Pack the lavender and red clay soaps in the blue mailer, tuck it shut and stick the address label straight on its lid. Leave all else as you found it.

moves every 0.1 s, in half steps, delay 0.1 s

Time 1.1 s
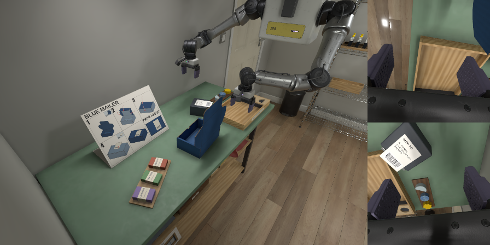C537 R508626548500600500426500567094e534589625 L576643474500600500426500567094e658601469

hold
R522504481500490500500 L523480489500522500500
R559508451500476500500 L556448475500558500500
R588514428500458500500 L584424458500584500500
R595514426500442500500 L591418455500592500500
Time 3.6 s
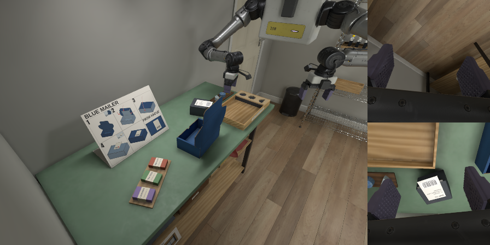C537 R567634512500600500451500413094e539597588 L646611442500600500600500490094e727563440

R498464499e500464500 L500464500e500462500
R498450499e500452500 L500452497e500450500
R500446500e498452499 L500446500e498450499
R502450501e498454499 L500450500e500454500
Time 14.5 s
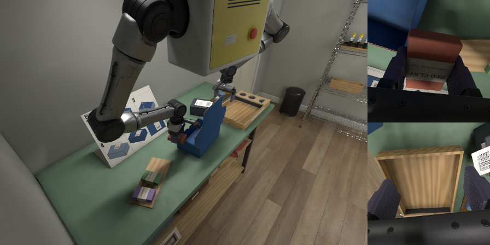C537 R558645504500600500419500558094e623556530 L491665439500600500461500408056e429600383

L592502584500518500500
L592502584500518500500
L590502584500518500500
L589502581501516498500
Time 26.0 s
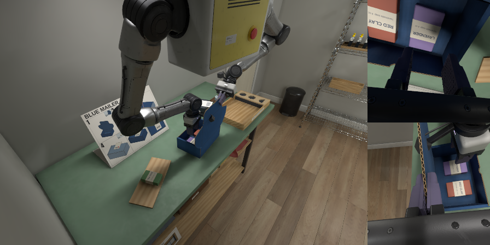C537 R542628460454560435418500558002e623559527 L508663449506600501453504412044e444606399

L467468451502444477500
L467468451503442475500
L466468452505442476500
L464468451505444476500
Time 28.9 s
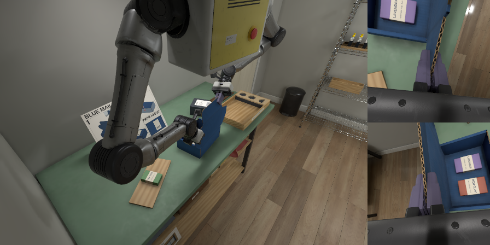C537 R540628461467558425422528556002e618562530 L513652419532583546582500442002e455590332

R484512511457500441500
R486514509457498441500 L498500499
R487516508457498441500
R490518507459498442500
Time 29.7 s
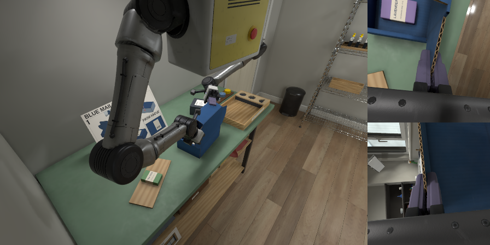C537 R535634465501516401478596515002e598579530 L513652419531583546581501442002e455590332

R503498500504500505540 L500500500500500500500
R504488498522498531540 L500500500497500498500
R507482498534498548540
R508482499538500553538
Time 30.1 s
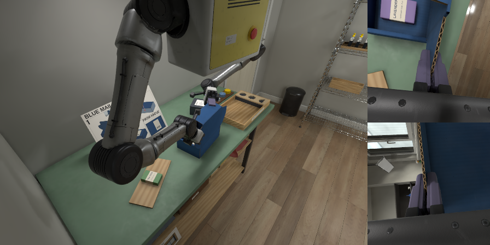C537 R535634465501516401478596516006e598579530 L513652419532583546581501442002e455590332

R515484504538500553500
R520486513534500548500
R537490535530498537500 L500500500500500500500
R548496556527498530500
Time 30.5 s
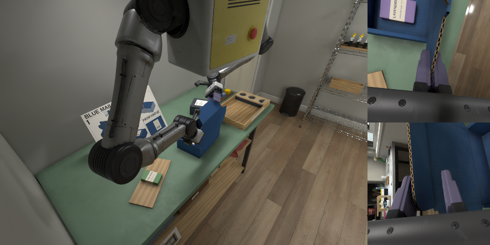C537 R538631466491540409445574538042e608570532 L513652419532583545581500442002e455590332

R548506563534496528500
R541516555544492528500
R535522551549492529500
R531526548551492528500
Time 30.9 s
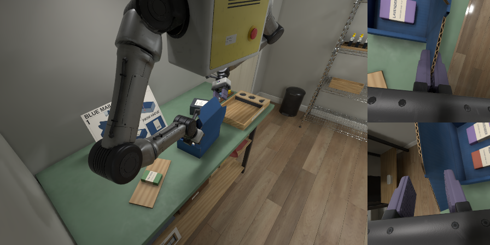C537 R547632477483559421430549552044e618557533 L513652419532583545581500442002e455590332

R528532543553492529500
R525534533550492527500
R531528515539492521500
R534522495525496513490
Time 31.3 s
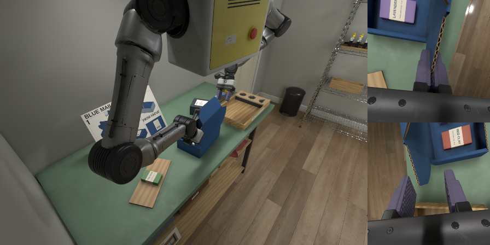C537 R553638486472579446420512559044e624548532 L513652419533583545581500442002e455590332

R521532475512498507500
R503546465
R487554463
R484550471498500499466e481554488
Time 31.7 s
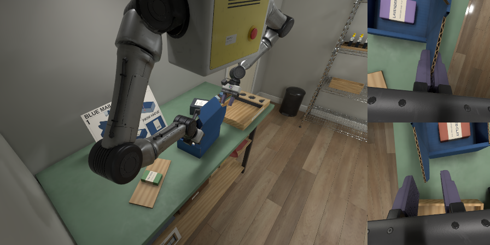C537 R557645483468583455418500557034e626551529 L513652419533583545581500442002e455590332

R489532482e486536492
R494512495e494514498
Re498502499
hold
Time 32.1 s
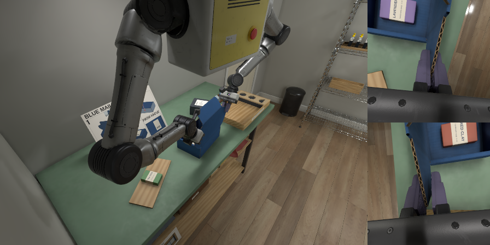C537 R555652478468583454418500557007e624559527 L513652419533583545581500442002e455590332

R500500500
hold
R499500502502498501500 L499500502500502500500
R492500504502480501500 L495500506500520500500
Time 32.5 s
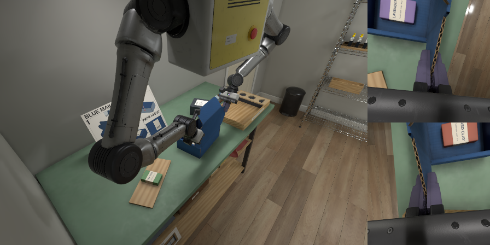C537 R555652478468583454418500557002e623559527 L513652419533583545581500442002e455590332

R487500508500460500500 L489500512500540500500
R480500510500450500500 L482500517500550500500
R480500507500448500500 L487500518500552500500
R482500504500448500500 L490500517500552500500
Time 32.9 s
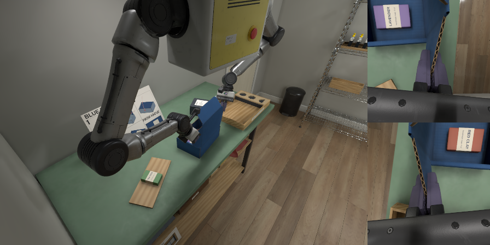C537 R552652480482583447406500533002e618561531 L510652421544583535563500422002e443592341

R480500503502448501500 L491500518500552500500
R479500502502448501500 L493500520500552500500
R478500499500448500500 L495500521500552500500
R480502497500448500500 L496500522500552500500
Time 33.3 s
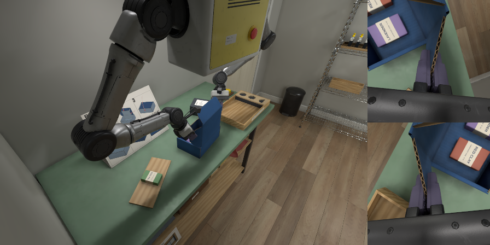C537 R548652480502583444400500496002e609566534 L509652424553583517530500405002e431594357

R481502496502450501500 L497500520500552500500
R482500494502450501500 L502500521500552500500
R480500493500450500500 L502500521500552500500
R480502493498448499500 L502500521498552499500
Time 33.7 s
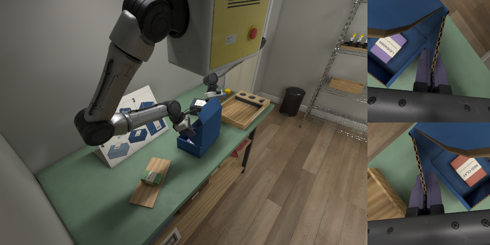C537 R544652479523583449409500460002e598572536 L508652428556583496493500400002e424595374

R479502492497450498500 L502502521498550496500
R479504492495452494500 L501504523496548492500
R478508493490452490500 L499506524492548487500
R476512499483458482500 L494512525488542479500
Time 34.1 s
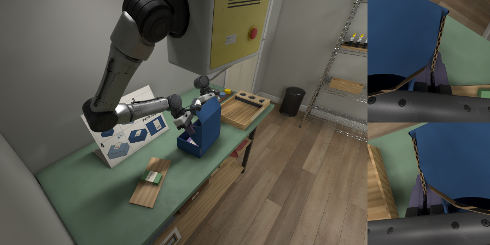C537 R540652478543580458429501429002e584579537 L508653433554580474457499410002e422596392

R475518504478468476500 L491516523484534471500
R474524508473480470500 L485522521479522465500
R474528511472488464500 L481528518474512461500
R478532513471494461500 L478532516473504460500
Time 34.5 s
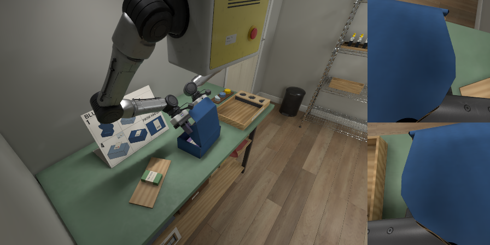C537 R535656479566562456445499416002e567585534 L506656438563562453439501421002e424596404

R480536513471498461500 L480534513473502460500
R483538512473500460500 L483536512471500461500
R486536512474500461500 L487534510473500463522
R491522506483500475500 L491522506483500475500
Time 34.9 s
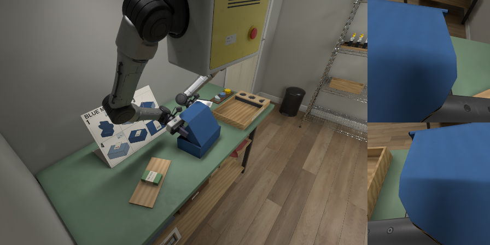C537 R531664481580529447446496416002e552592525 L502664441576529442439503421002e433600409

hold
R500502500
L499502502500500503500
hold
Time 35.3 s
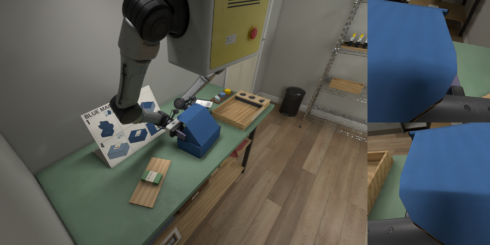C537 R530665482581521446445496416002e546595519 L501665441578521441439504421024e439602412

L495498504
L470490517500498503500
L440482530501494506540
L424476511500482517540
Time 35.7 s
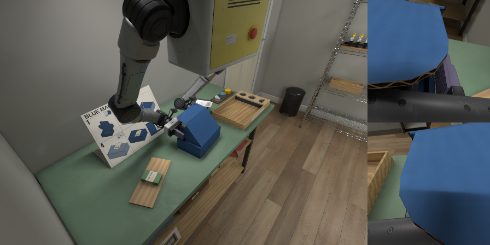C537 R530665482581521446445497416002e546595519 L497664443578522442440503420024e438601413

L429474478499472529540
L437472454500462537540e399456391
L451466456502458541540
L472460467499458542500
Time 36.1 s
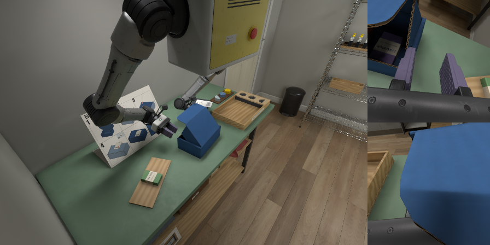C537 R530665482582521446446497416002e546595519 L483658439582540460459492409043e421595399

L493458480499458542500
L513456492499458542500
L522454501499458542500
L529456511500458540500
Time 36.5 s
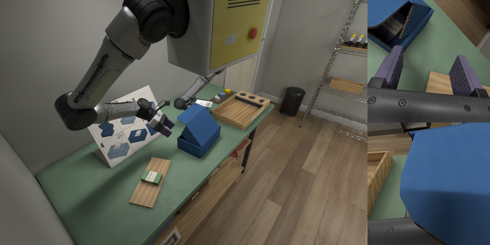C537 R530665482582521446445497416002e546596519 L482650435575565484492484402069e410585381

L530464520502458541500
L533476529501458543500
L536484539501458543500
L535490546501456543500
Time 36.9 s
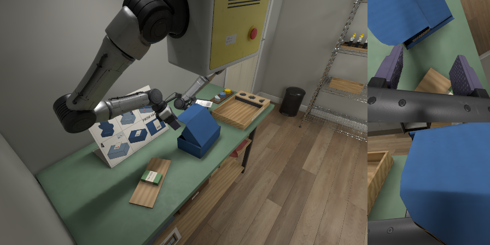C537 R530665482582521446445497416002e546596519 L489643440554584504526487404069e410585378

L534492548501456543500
L533494549501456543500
L534494548501458543500
L534494548501458543500
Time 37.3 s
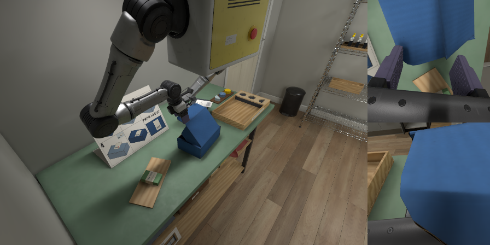C537 R530665482582521446445497416002e546596519 L496641450523596516556500417069e424597385

L537498547501458543500
L541510548500462540500
L544524548499466534500
L538530543499476524500
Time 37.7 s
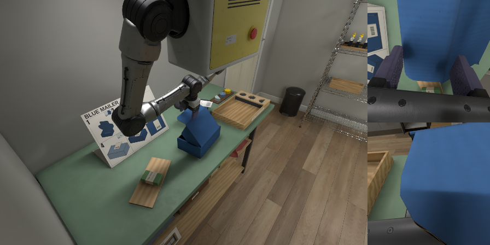C537 R530665482581521446445497416002e546596519 L504642460489598517575520437069e444607399

L532528531501486516500
L515516516501494508500
L506506505
hold
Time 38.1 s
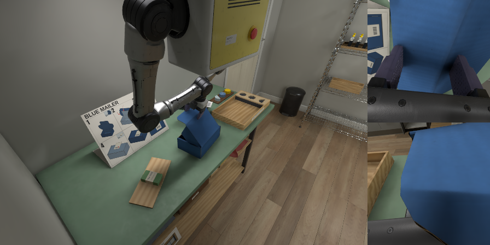C537 R530665482581521446445497416002e546596519 L510647466477596516578528444069e457609406

hold
R500500500499500502522
hold
hold
hold
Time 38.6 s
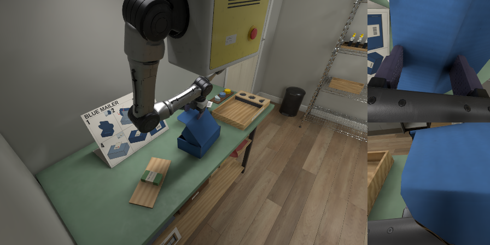C537 R530665482581521446446496416012e546595519 L510647466477596516578528444069e457609406

hold
hold
R495498504
R472490521501502498500e477490508
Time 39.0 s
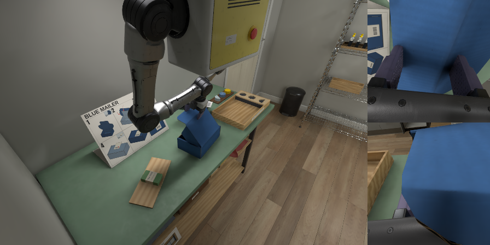C537 R530665482581521446445496416024e546595519 L510647466477596516578528444069e457609406

R453480540504504501476e465478521
R466470549515516506500e505464551
R500462547526528512500
R528456546532538514500
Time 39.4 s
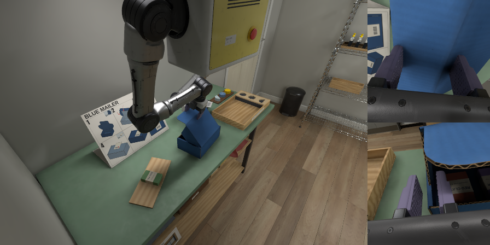C537 R523661489576528442439500421020e543591524 L509647466477596516578528444069e457609406

R535454541535542516500
R539462529535542516500
R544474515535542516500
R549494494536542515500
